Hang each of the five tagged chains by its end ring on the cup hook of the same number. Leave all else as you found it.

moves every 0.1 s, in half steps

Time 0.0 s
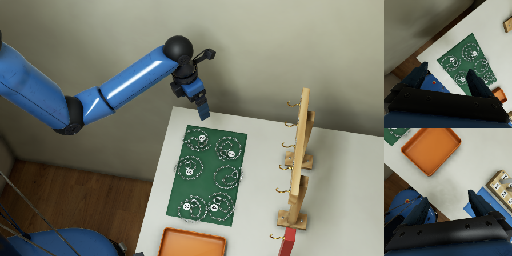C559 R456832339537592510565482426094e355787325 L490822468516599497552489415094e411783436

R500502500 L500502500500500500470
L502506486500498496500
L506510464501494488500
L511518442502490481500
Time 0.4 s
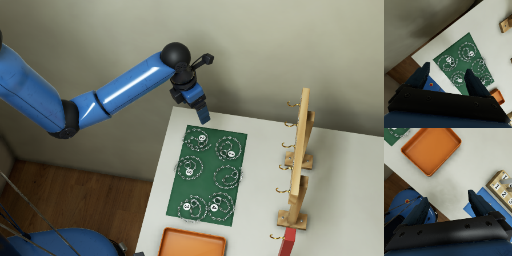C559 R457832339537592510565482426094e355787325 L492823463522598498554486417077e409784434

L515524423504486476500
L516526411509484472500
L517526408513484472500
L515528409517484475500
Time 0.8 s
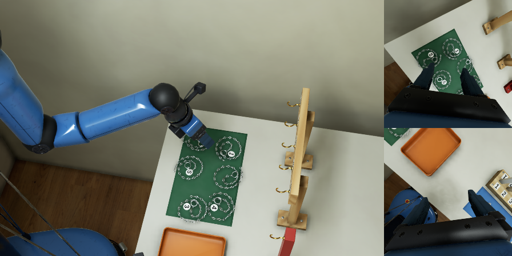C559 R456832339537592510565482426094e355787325 L495828446538592508559482422064e395787426

L516528411520482476500
L515526414523482478500
L516526415525482482500
L515526418526482486500
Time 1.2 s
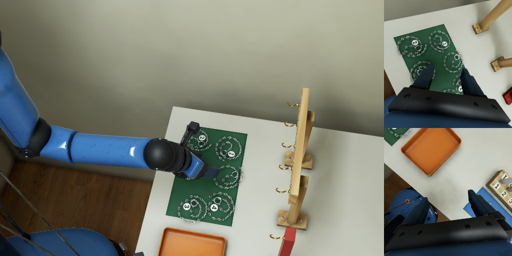C559 R456832339537592510565482426094e355787325 L499835424550580532568486428064e391787423

L516524420526482490500
L514522425525482493500
L512520435524484495500
L510516449519486498500
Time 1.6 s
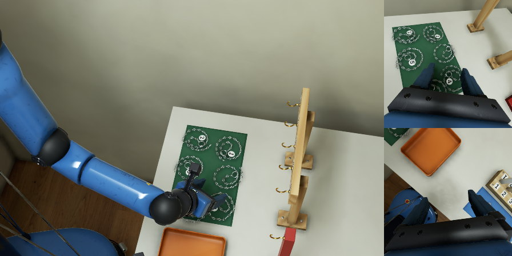C559 R457832339537592510565482426094e355787325 L502839408548569554577496436064e403785416

L507510464513490499500
L502508477509494500500
L500506487504496500500
hold
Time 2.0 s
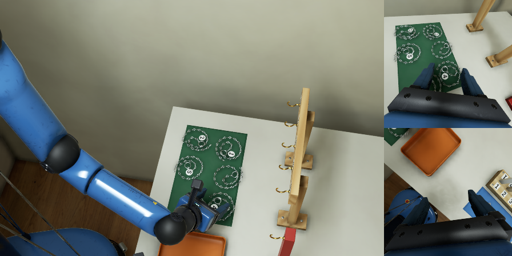C559 R456832339537592510565482426094e355787325 L503840403546566560580500440064e410783409

L501502497500500500500
hold
hold
hold
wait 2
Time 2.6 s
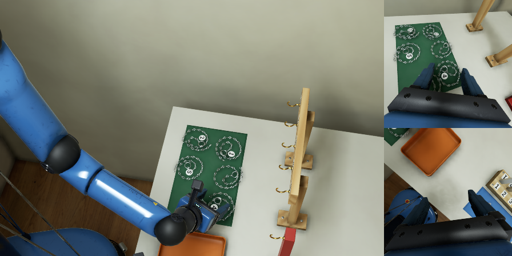C559 R456832339537592511565482426094e355787325 L503840403546566560580500440064e410783409

L502506508502500504467
L505512515504500505500
L508516516504500505500
L507516515504500505500
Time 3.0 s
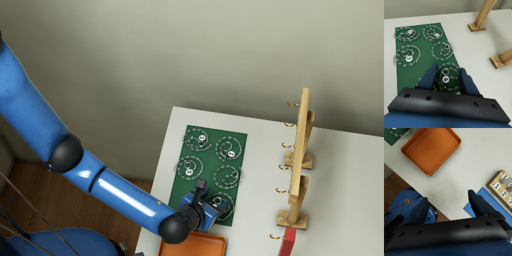C559 R457832339537592510565482426094e355787325 L504843406544565562580504440045e412782409

L507516515505500506500
L507516515503500507500
L507516515503500505500
L504518514503500503500
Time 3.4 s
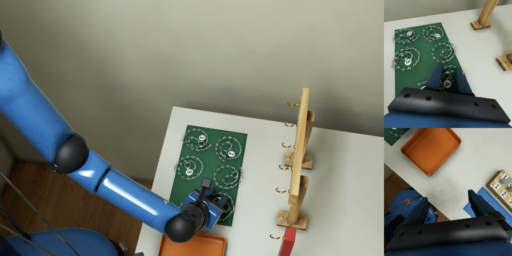C559 R457832339537592510565482426094e355787325 L506846409541565564579509440031e415781408

L504518509
L503520505501500502500
L501520502
L500520500
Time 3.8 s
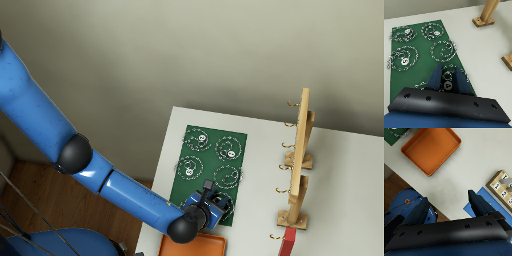C559 R457832339537592510565482426094e355787325 L506850410540565564579511440031e418780407

L500512500
hold
hold
hold
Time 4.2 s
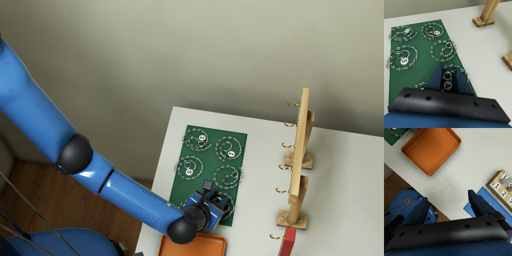C559 R456832339538592510565482426094e355787325 L506850410540565565579510440031e419780407

L500506500
L501506497499500503497
L501504497
hold
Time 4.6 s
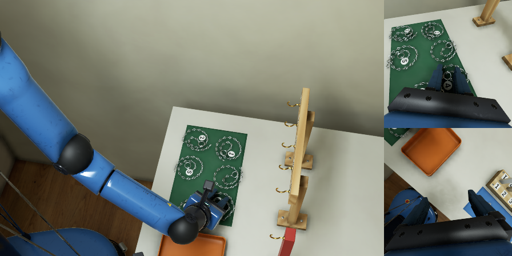C559 R456832339537592510565482426094e355787325 L506850410540565565579511440027e419779407

L502504499500500500497
hold
L500504500500500500497
hold
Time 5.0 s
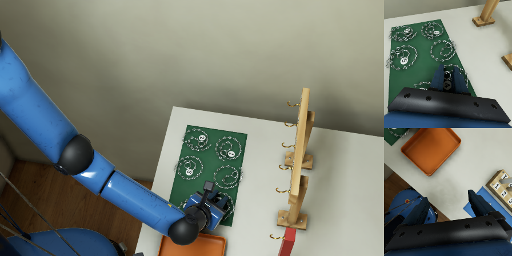C559 R456832339537592511565482426094e355787325 L506850410540565565579511440022e419779407

L500504500498500501497
hold
L500504500500500500497
hold
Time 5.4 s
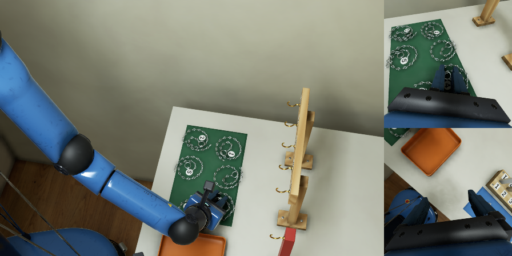C559 R456832339537592510565482426094e355787325 L506850410540565565579511440019e419779407

hold
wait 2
L498490501496496495500
L499476503493492490500
L499462503492492488500
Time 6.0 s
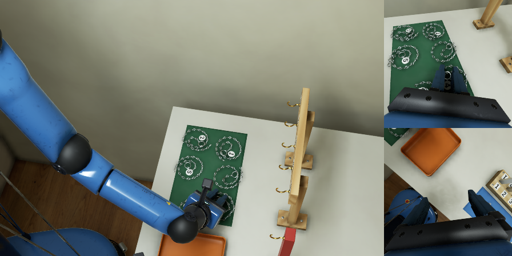C559 R457832339537592511565482426094e355787325 L506848410540565564582507443019e417780408

L500450500492494488500
L504430500497506493500
L511412499500520496500
L513402499501528497500
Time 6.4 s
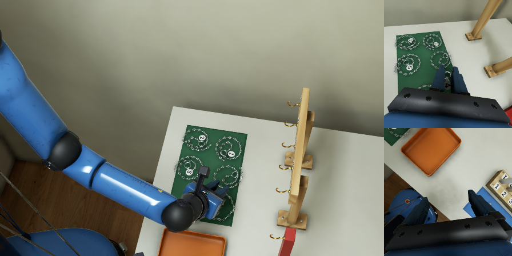C559 R457832339537592511565482426094e355787325 L507835410545565561580500440019e410783412

L514396498504532498500
L514394496504532498500
L514392496504532498500
L516394497502534499500
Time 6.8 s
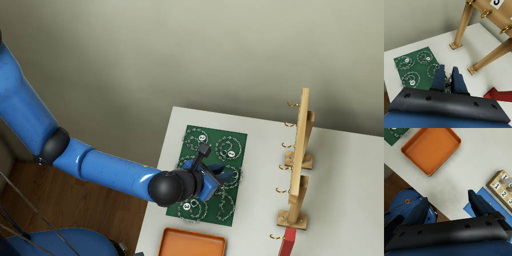C559 R456832339537592511565482426094e355787325 L510808409561564547561500421019e404785416

L518396496501534497500
L522400494501536497500
L526408495501538497500
L535426495499536498500
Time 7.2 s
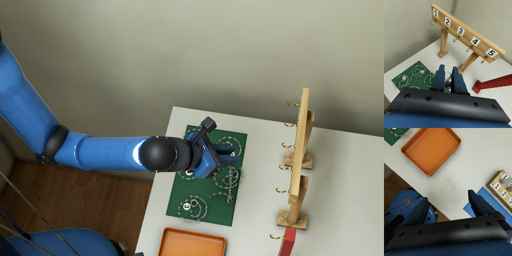C559 R456832339537592511565482426094e355787325 L515786408573563529537499407019e405785417

L545450492498536501500
L558482491498536501500
L562510491498532501500
L549520493499524503500
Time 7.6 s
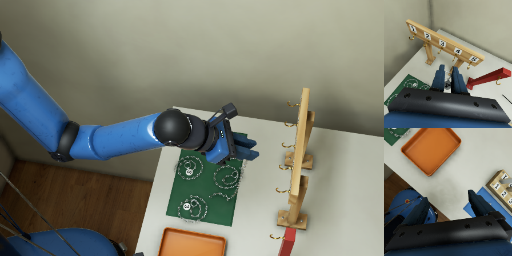C559 R456832339537592511565482426094e355787325 L525780407577563510514498401019e414783418

L531516495499516503500
L514510498498508501500
L508504498497504499500
hold
